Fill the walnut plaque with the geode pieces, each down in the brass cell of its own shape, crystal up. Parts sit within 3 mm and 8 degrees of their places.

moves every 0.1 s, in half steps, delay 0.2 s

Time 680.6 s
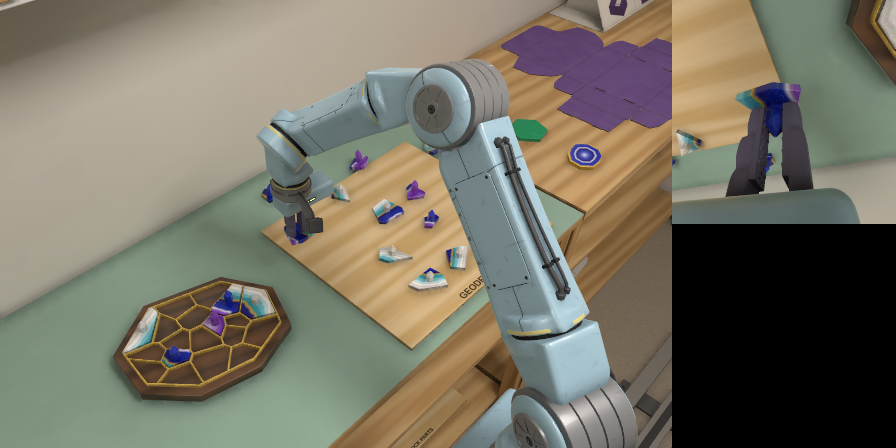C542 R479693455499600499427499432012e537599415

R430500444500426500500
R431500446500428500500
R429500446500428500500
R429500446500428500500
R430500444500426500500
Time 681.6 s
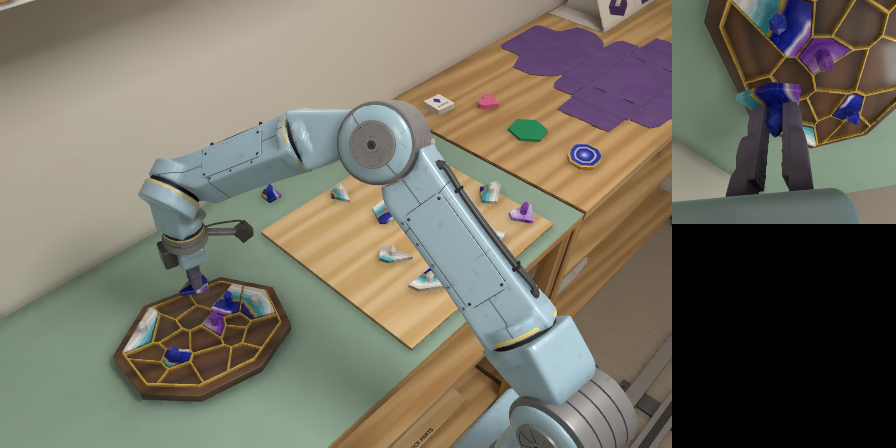C542 R440693424500600499556499417012e515610411

R470514476499468502500
R482510486499480502500
R493504496500492500500
hold
R500500500
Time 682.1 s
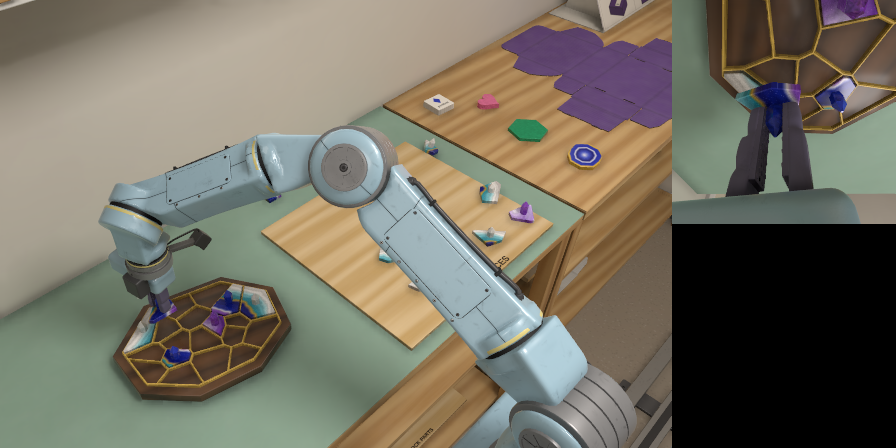C542 R430696416500600499584500445012e506617409

hold
R501502498
R501512498
R501522498
R498534499
R498538499
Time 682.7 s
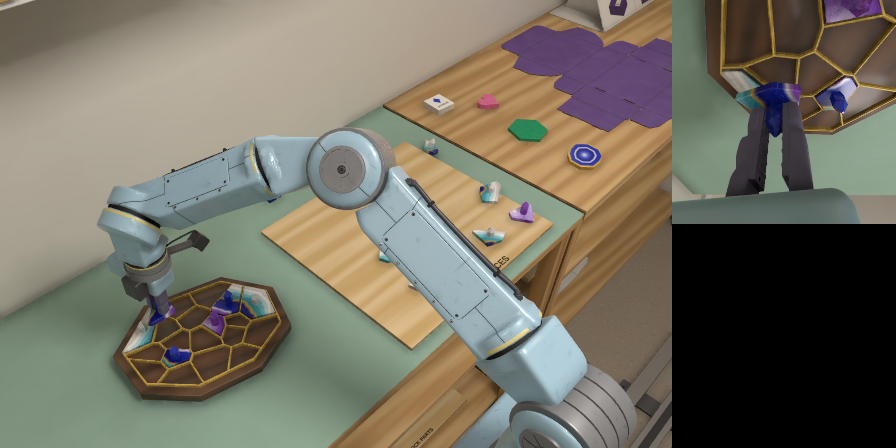C542 R429698415500600499584500446012e506618409

R500536500
R500526500
R500520500
R500514500
R500508500
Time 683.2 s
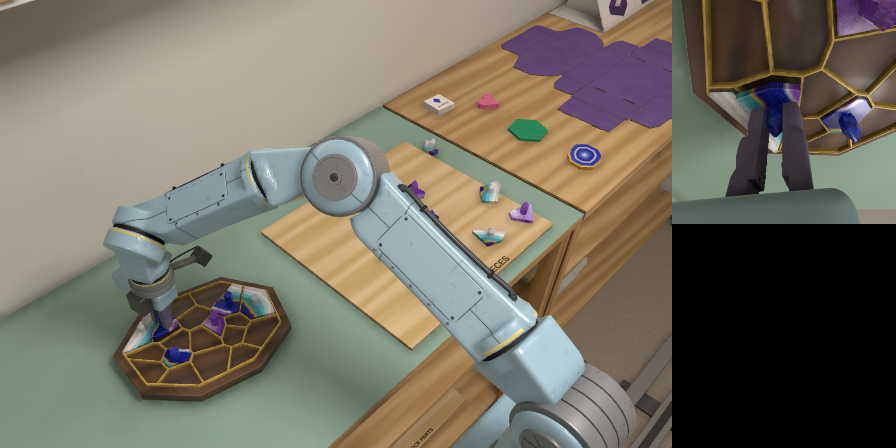C542 R429706415500600499584499446012e504622410

R500510500501498498510
R500504500500498500506
R501502498500500500500
hold
hold
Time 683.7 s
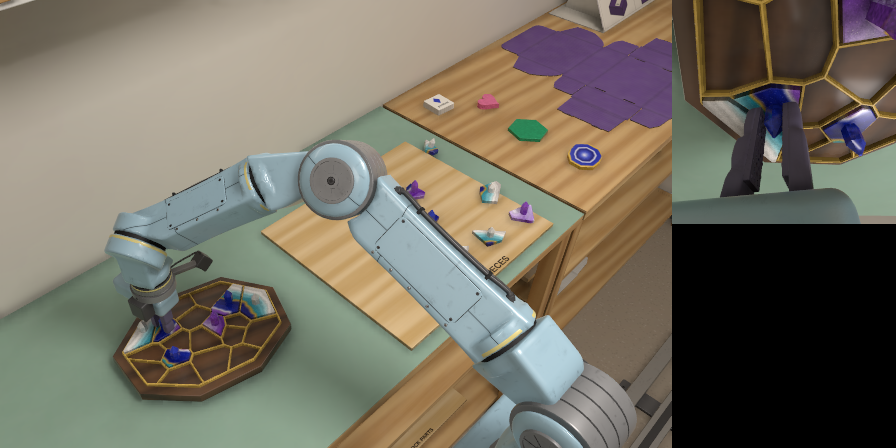C542 R429709415500600499585499447020e503623410

hold
R502488501
R503474499
R503458499
R504452501500502500500
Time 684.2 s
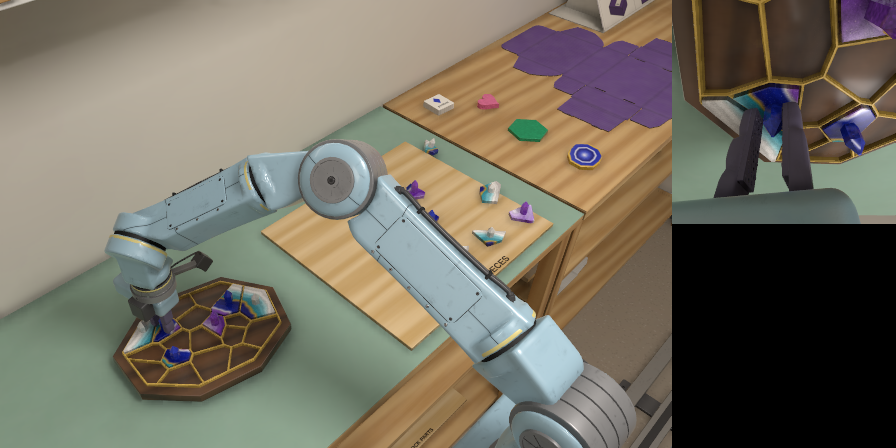C542 R429708415501600499584499446018e504623410

R511454506500510500500
R522462511500520500506
R539480521500534500500
R558492529500548500500e547468517
R574500539500560500500e555464520
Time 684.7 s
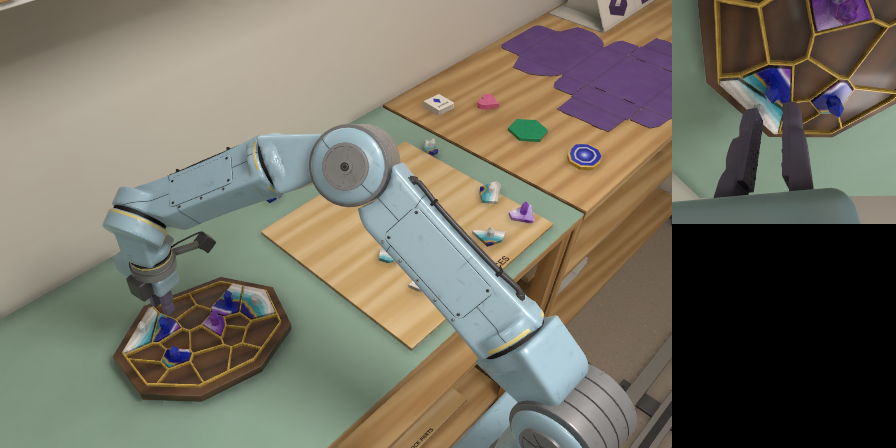C542 R432696416500600500580500440019e508615408

R581500541500568500500e558460515
R587500543500572500500
R587500543500572500500
R590500546500574500500
R586500545500574500500
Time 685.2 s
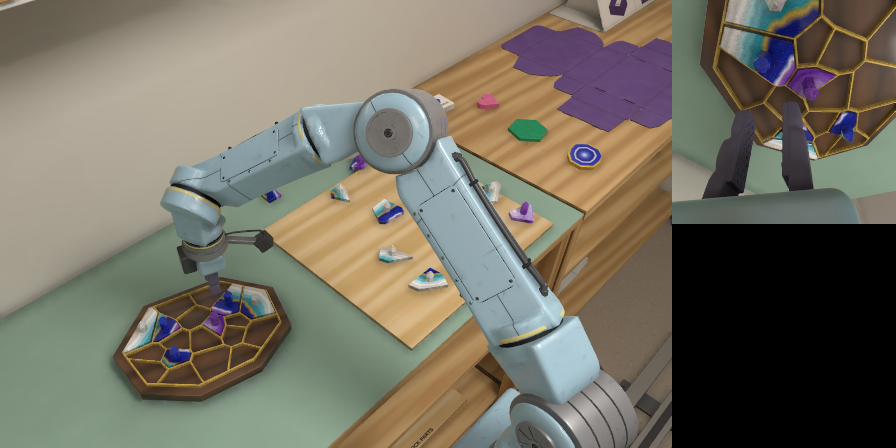C542 R452696426500600500534500406024e523605412

R588500545501576498500
R588500545501574498500
R586500545500572500500
R586500545500574500500
R590500546500576500500e544482500
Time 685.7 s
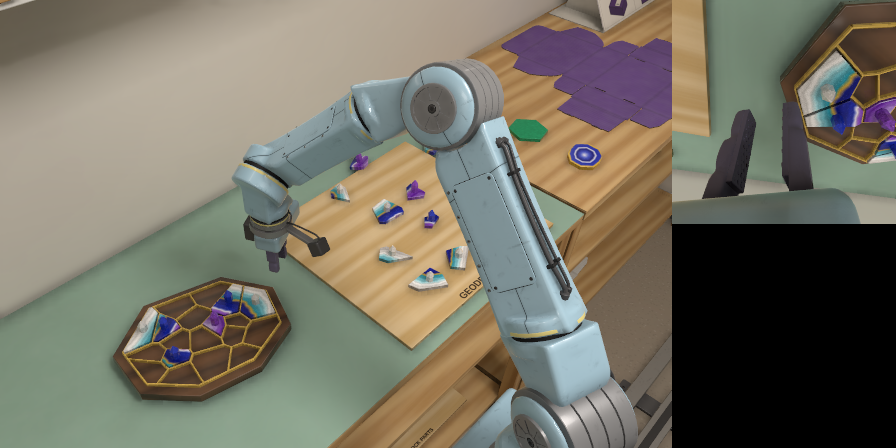C542 R477696439500600500463500407024e537595411

R589500543500574500500
R590504546500574500500
R588506545500574500500
R585512542500572500500
R583520542500570500500
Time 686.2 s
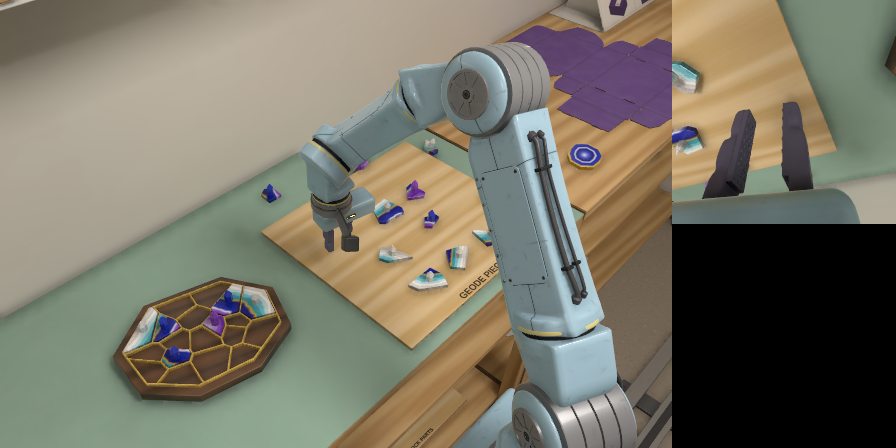C542 R501696451500600500411500454024e548591411

R570522537500558500500
R559524532501548498500
R538518519501532498500
R522512509500520500500
R511506506
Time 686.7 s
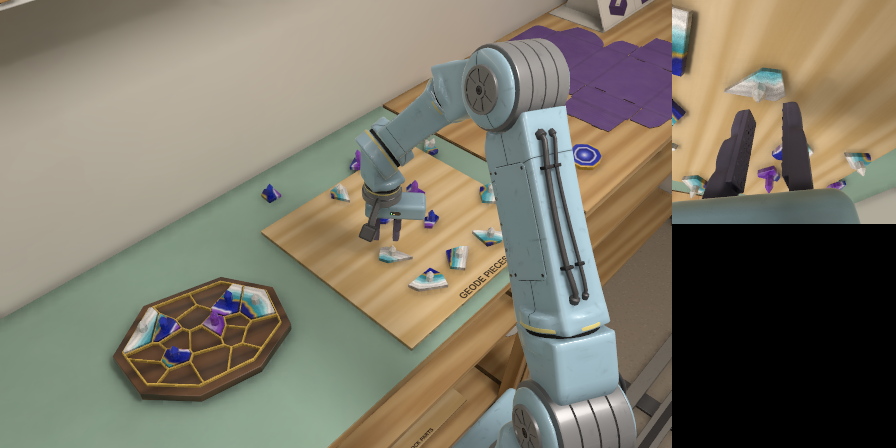C542 R523702462500600500401500515024e553592414

R503502503500502500500
hold
hold
R501508496
R500518494498500499500
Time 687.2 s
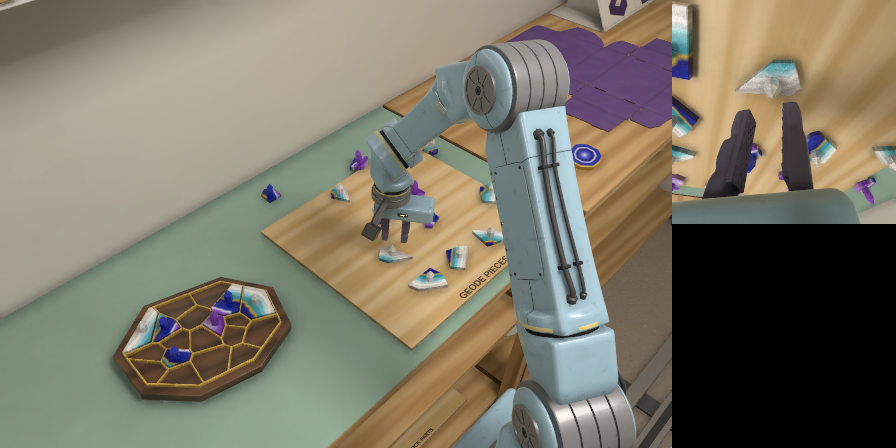C542 R525703463500600500402500521024e554592414

R499524496
R501528498
R501526498
R500522500
R502516501
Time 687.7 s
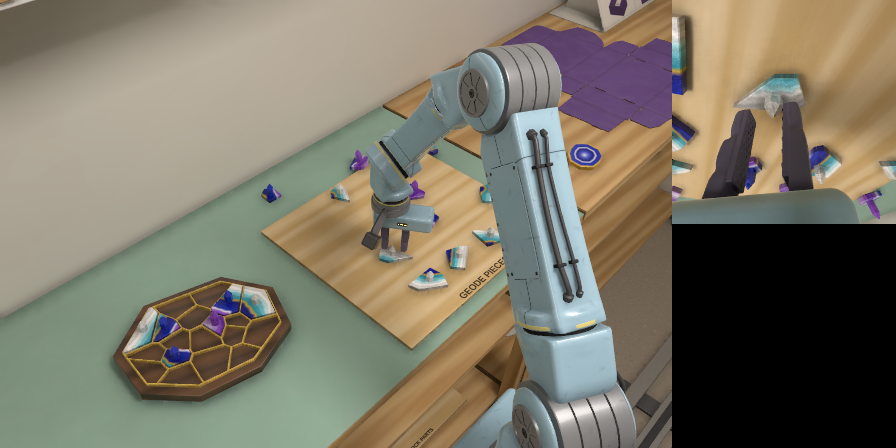C542 R525708462501600499402501521024e552594417

R503510499500500500483
R503504499
hold
R502500501
hold
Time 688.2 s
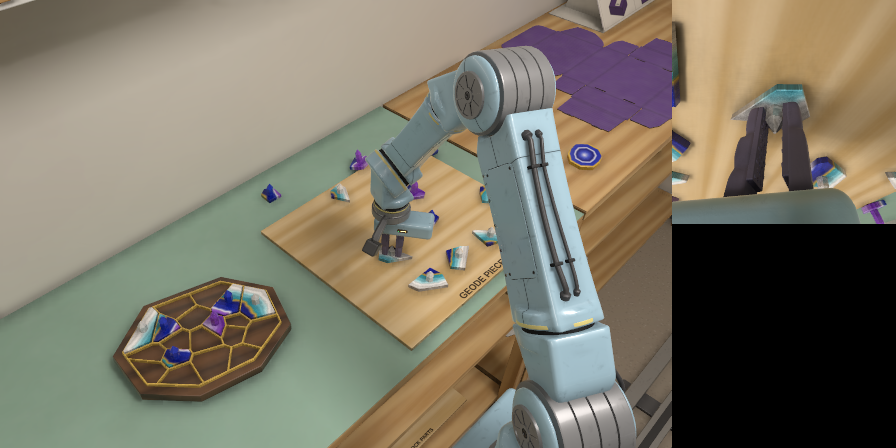C542 R525711462500600499402501521013e552596418

hold
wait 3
R500488500e509494497
R500472500
R495456496500496500500
R486444491500490500500
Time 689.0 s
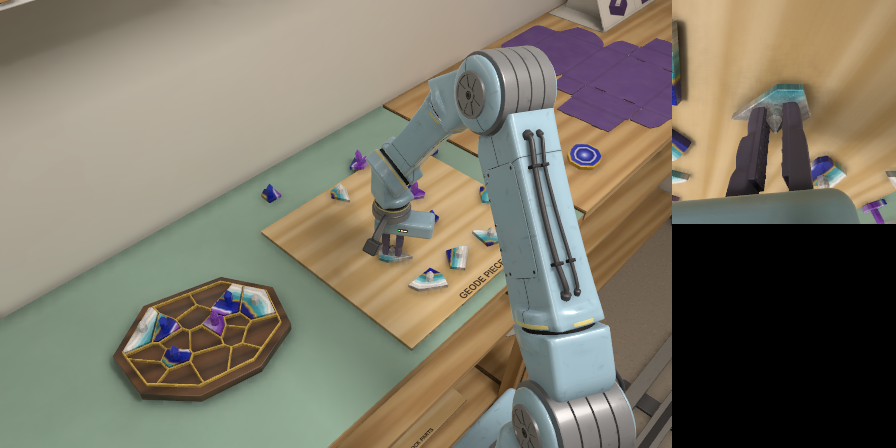C542 R525710462501600499402501521012e553596418

R471438480500476500500
R454444466500462500500
R433462453500446500500
R417478444498432499500
R408492439498426499500
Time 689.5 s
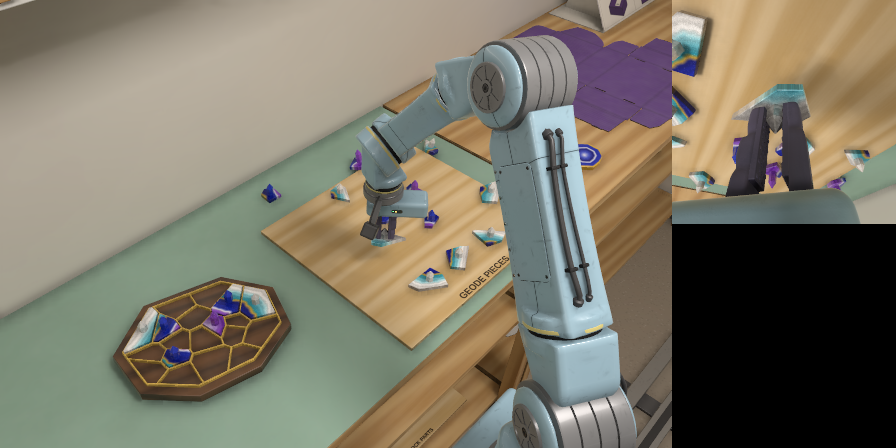C542 R519696458500600499400500504012e554588410

R407498436499424502500
R406500434499422502500e471510499
R407500436499424502500e468514502
R405500436499424502500e460516502
R405500436502422501500e455518502
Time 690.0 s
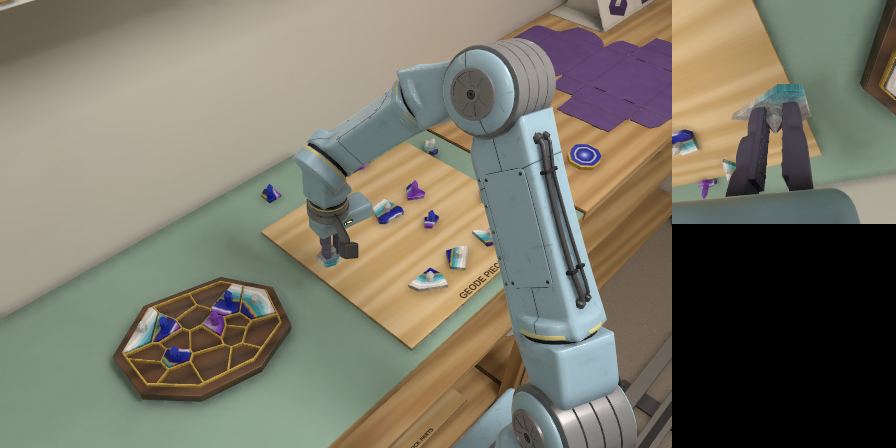C542 R495693441501600499421500438012e546588406

R407500436502422501500
R406500434499422502500
R403500435499422502500
R406500438500424500500
R407500436500424500500
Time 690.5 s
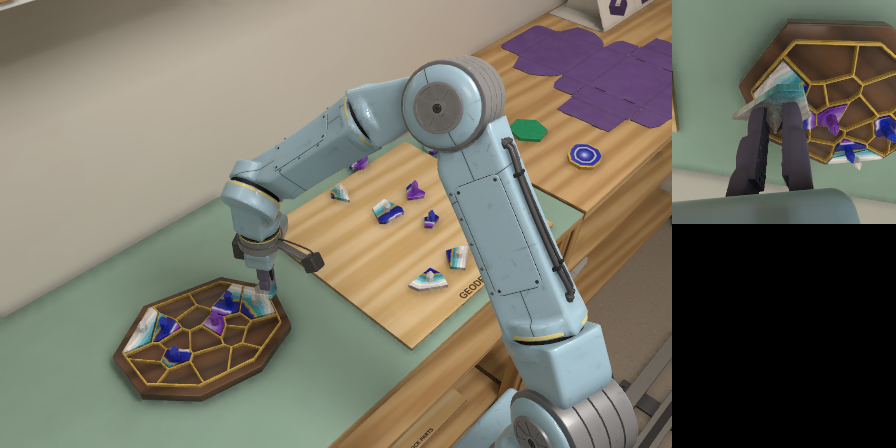C542 R469693423500600499485499401012e533594407

R405500436501424503500
R407502436501426503500
R411506438500426500500
R421510445500434500500
R438514459501448503500
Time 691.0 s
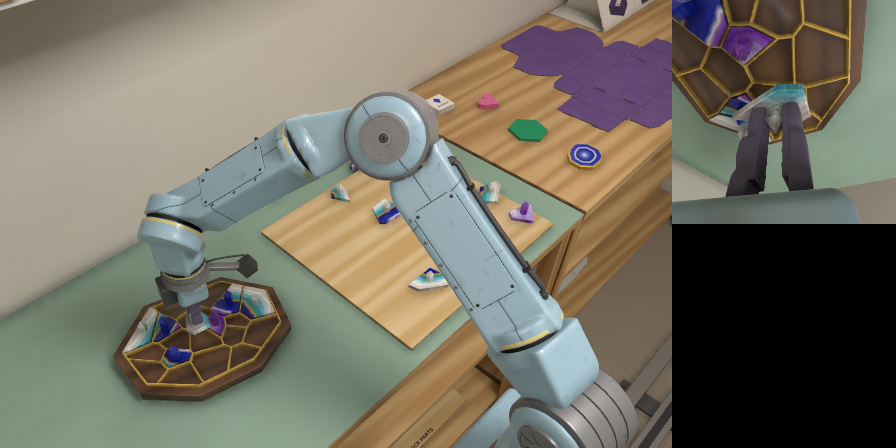C542 R443693405499600500555500416012e516604405

R457514471501464503500
R476510484500480500500e479524500
R490504493
R496502499500498500500
hold
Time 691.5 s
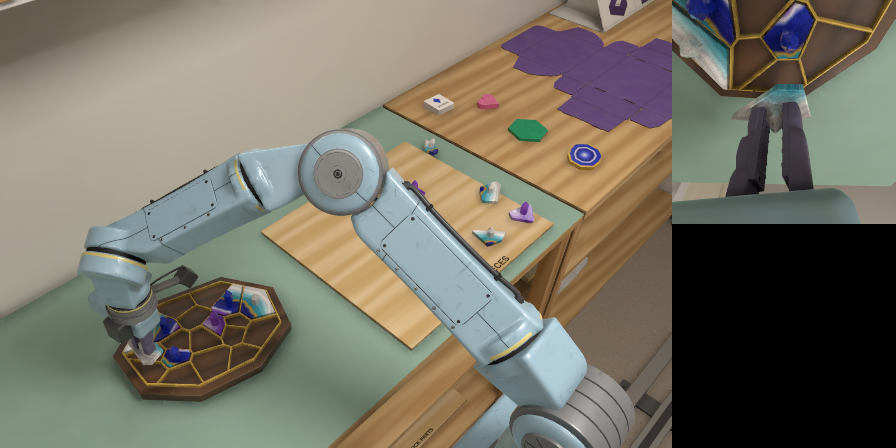C542 R428696395499600500585500448012e503613401

hold
R502512501
R502524501
R502534501498500499500
R500538500
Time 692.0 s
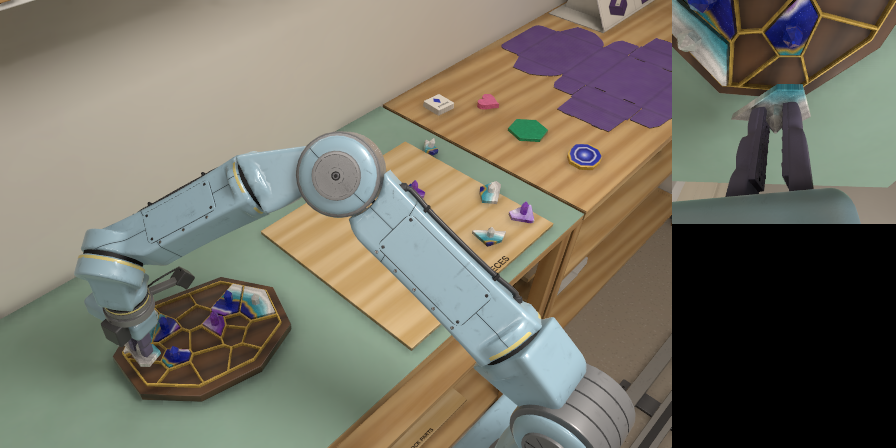C542 R427697395499600500586500449012e503614401

R500536500
R498528499
R500518500
R500514500
R500508500
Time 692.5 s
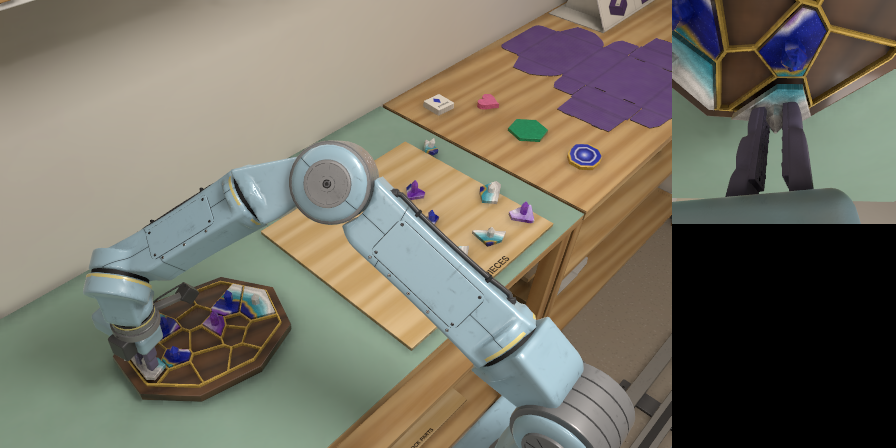C542 R427706395500600499586500449012e501619403

R500506500500500500510
R500502500500500500506
R503502499
hold
hold
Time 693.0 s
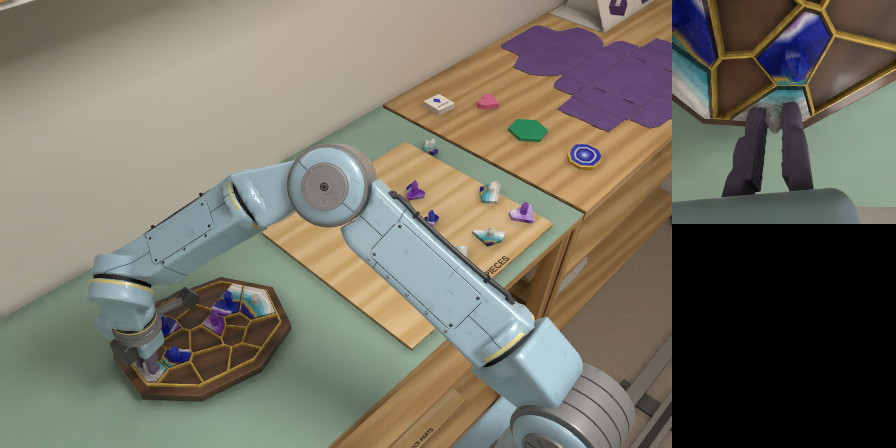C542 R427709395500600499586500449018e500620403

hold
R500488500
R503474499
R503458499
R501450503500502500500
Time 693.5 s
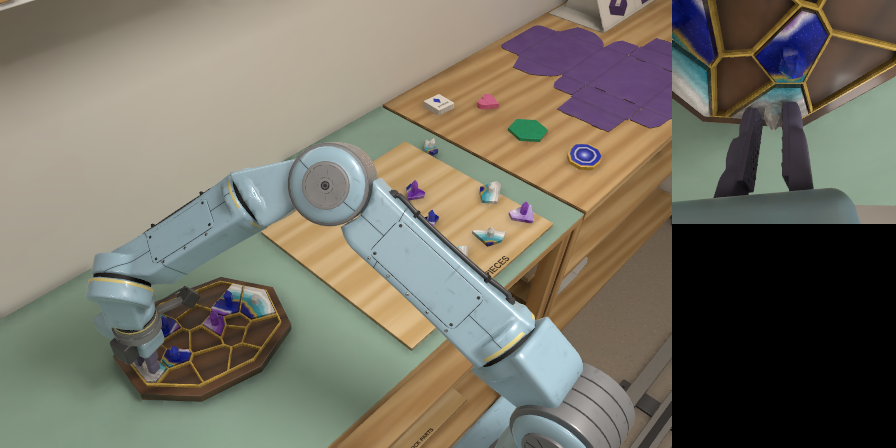C542 R427707395500600499586500449018e500619403

R503452518502510501500
R505464537502520501506
R504480564501536503500
R507494588503548505500
R511500611502560507500e522510536
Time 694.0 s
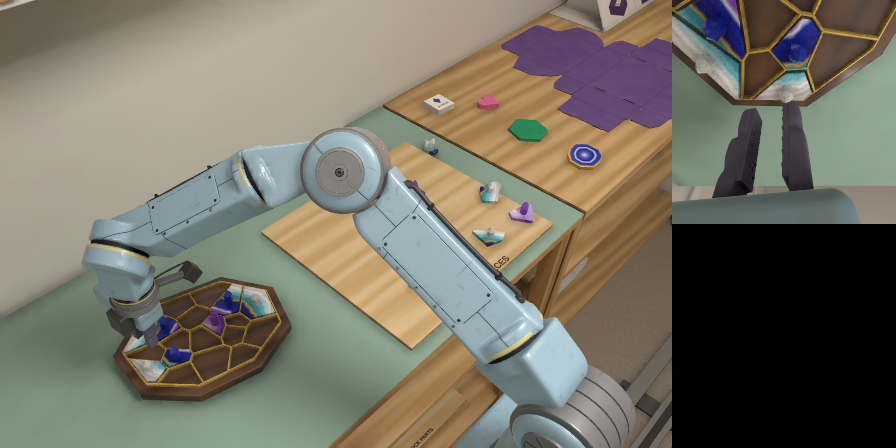C542 R428696400499600500579501439022e504613402

R512500626502570507500e521518540
R512502632501572509500
R512500632501572509500
R513498630499572510500
R511500630499572510500
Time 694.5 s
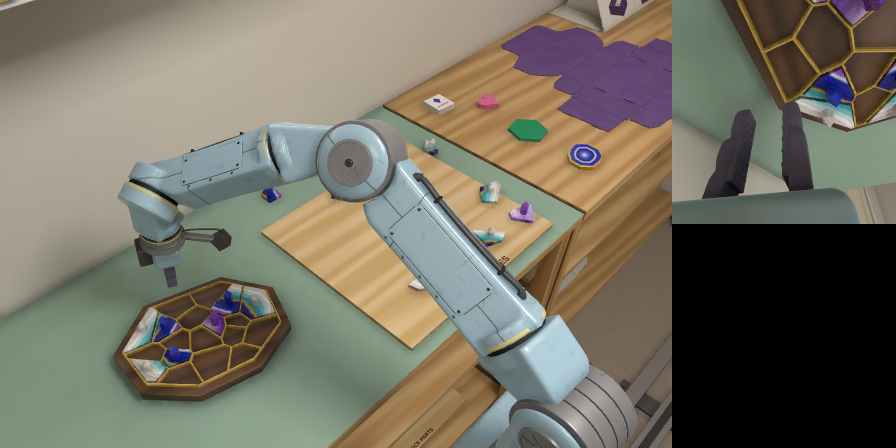C542 R431695433493600504529506404024e509616411

R512502632498572512500
R511506628498570512500
R511510609499560510500
R508516587498548508500
R504516560498532506500
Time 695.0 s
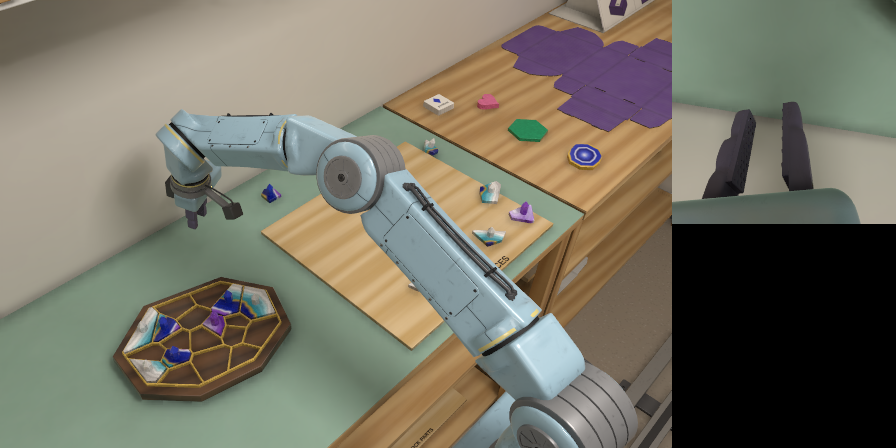C542 R435696468488599508462503407024e509629420

R501512536499518504500
R501504517501510503500
hold
hold
hold
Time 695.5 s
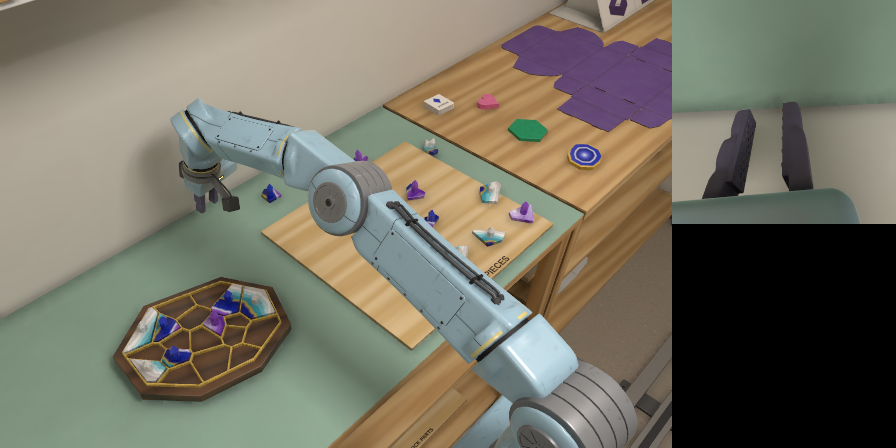C542 R436699480486598510442500419024e506642423

B500499500
B500492500
B500479500
B500464500
B500452500
B500446500
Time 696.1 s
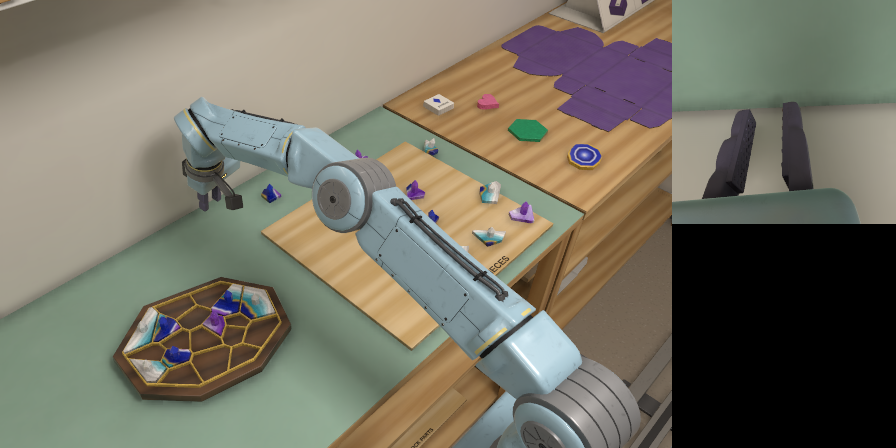C542 R440699484486598510442501418024e512642429

B500446500
B500451500
B500460500
B500472500
B500486500
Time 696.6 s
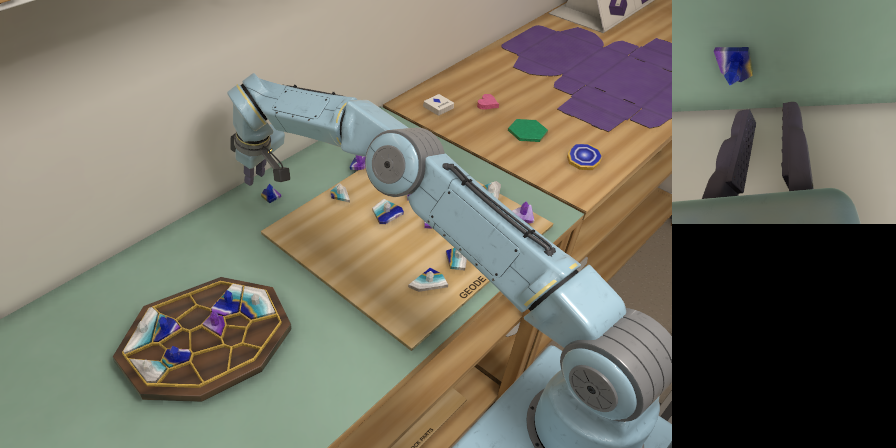C542 R459699502486598510442500418024e529642445

hold
hold
hold
hold
hold
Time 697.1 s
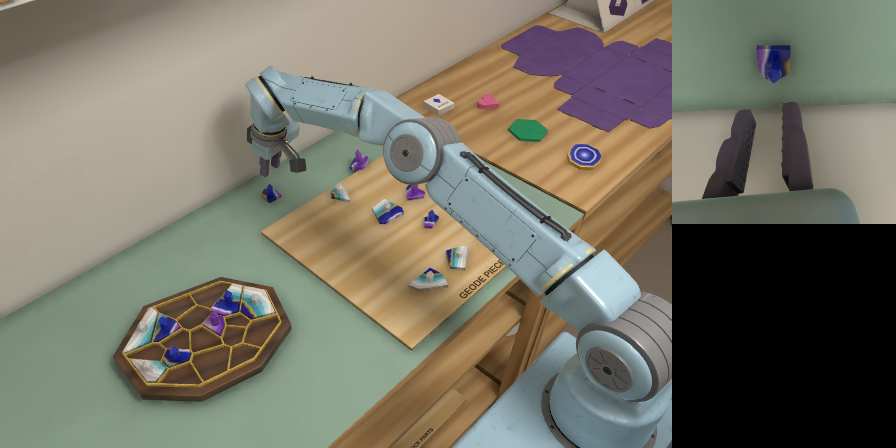C542 R464699507486598510442500418024e534642450

R503506499
R505512497
R505516497
R505522497
R500534500
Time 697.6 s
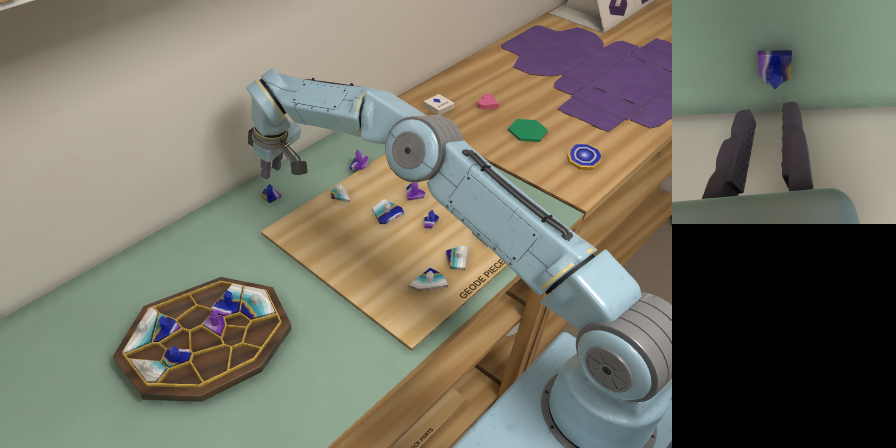C542 R465701507486598510442500418024e535641451

R494542504
R492544504
R494538504
R497526503
R499516504500502500483
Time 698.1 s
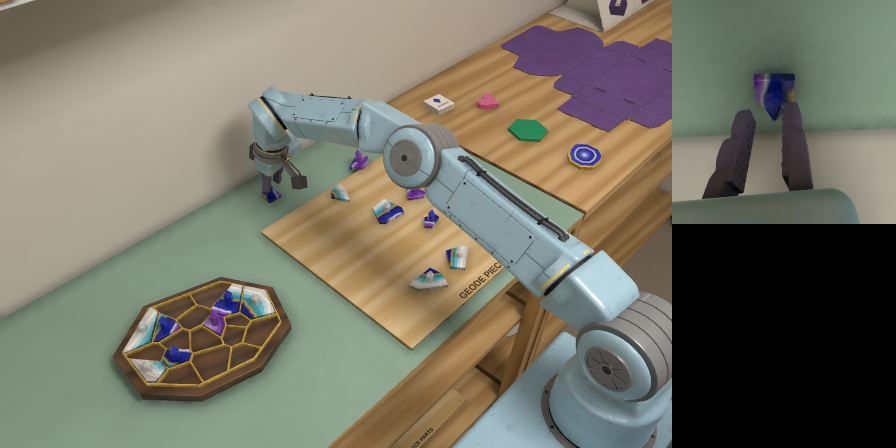C542 R464711508486598510442500418024e535646452

R501506504
hold
hold
hold
hold
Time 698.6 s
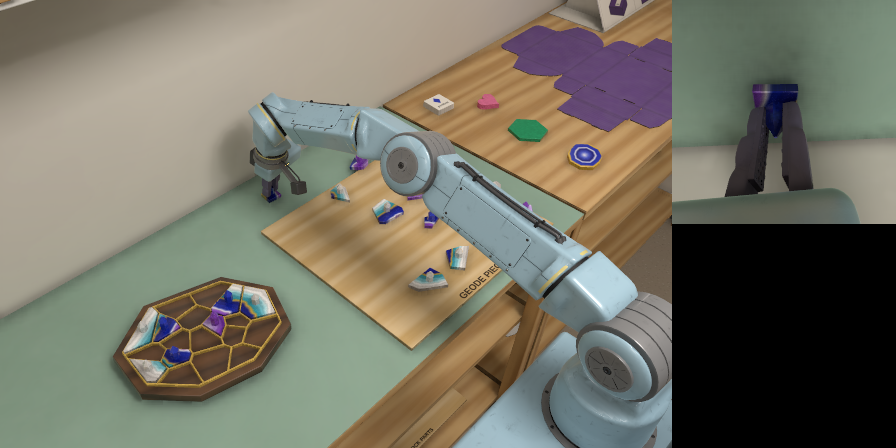C542 R464714508486598510441500419012e534649452

R500488500
R500472500498498499500
R500452494500496500500
R500440485500490500500
R500434468499480497500
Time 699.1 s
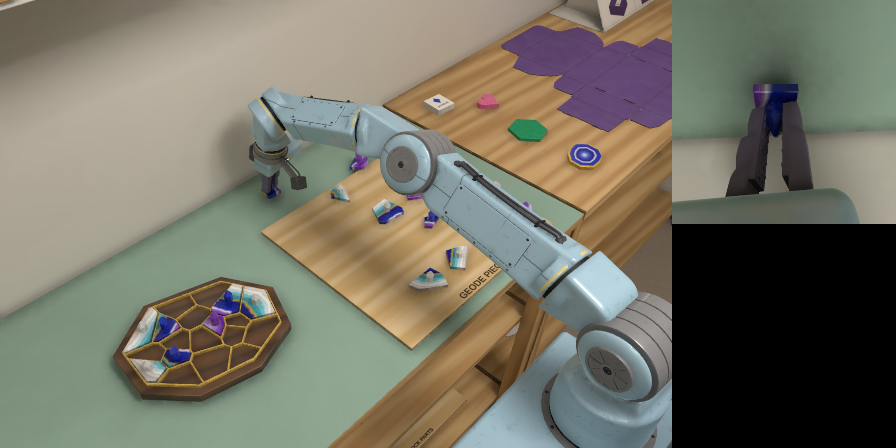C542 R464710508486599510442500418012e534649452

R497438451500466494500
R496450427501452492500
R497466411499440491500
R496484402499432491500
R495496398498430493500e515454486
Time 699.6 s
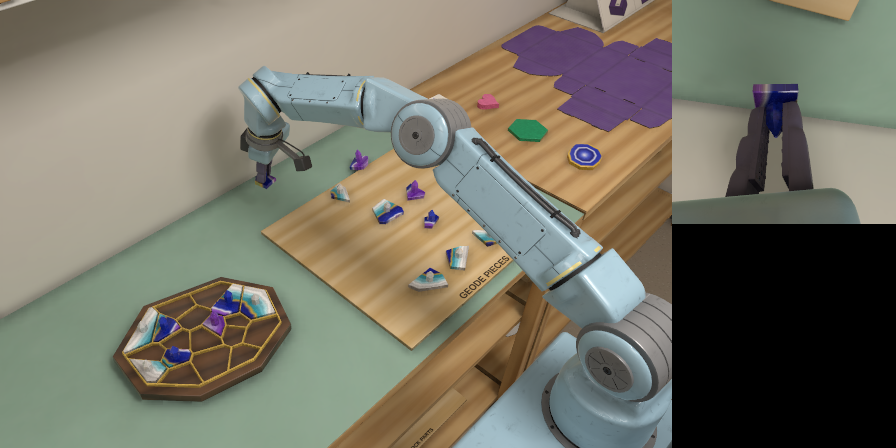C542 R463694495488599506471502404012e537632448

R495500393498428493500e513462487
R496500396497428495500
R494500395495430496500
R494500395495430496500
R493500393494426498500
